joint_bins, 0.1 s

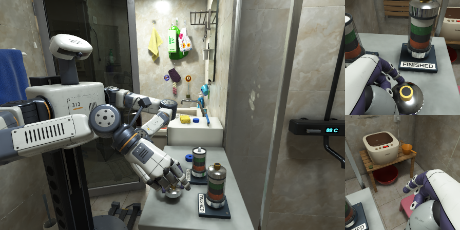R joints 90 50 -82 101 -120 59 -86, 664 -172 202, 23 53 -82, 91 -41 -2, 54, tips 15 0 125, 15 94 125, 6 44 74, -10 40 66, -22 39 59. L joints 80 16 -97 102 29 -88 148, 592 -35 52, 40 -41 -82, -72 -69 0, 36, tips 15 -10 124, 15 -79 125, 6 -43 66, -10 -40 59, -21 -40 54. Torso joints 652. Base. Camera 846 -537 482, -43 86 -27, 89 45 -1

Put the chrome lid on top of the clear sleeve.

128 128 128 128 128 128 128 144 128 128 128 128 128 128 128 128 128 128 128 128 128 128 128 133 136 133 133 134 126 123 57 128 128 128 128 128 128 128 128 128 128 128 128 128 128 128 128 128 128 128
